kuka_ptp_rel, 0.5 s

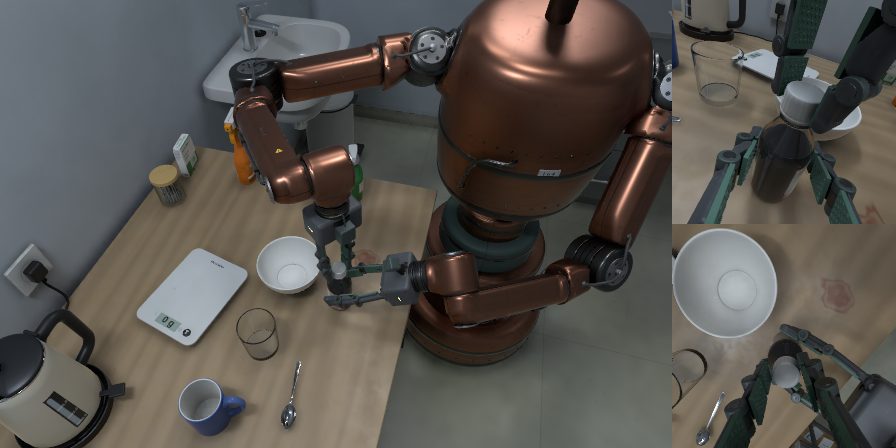R joints 60 78 -42 104 -90 97 168, 519 -330 143, 0 0 -100, -78 62 0, 36. L joints 47 1 -39 77 -116 49 -40, 520 -330 61, 10 -89 -44, -99 -11 1, 54. Torso joints 286. Camera 1042 -134 938, -61 -22 -76, -30 95 -4

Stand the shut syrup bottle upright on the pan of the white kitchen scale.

R: PTP_REL {A1 0.06, A2 -0.03, A3 0.00, A4 -0.09, A5 0.02, A6 0.07, A7 -2.61}
R: GRIP(44.3)
L: PTP_REL {A1 -0.19, A2 0.14, A3 0.07, A4 0.41, A5 -0.26, A6 0.08, A7 0.33}
L: GRIP(63.7)
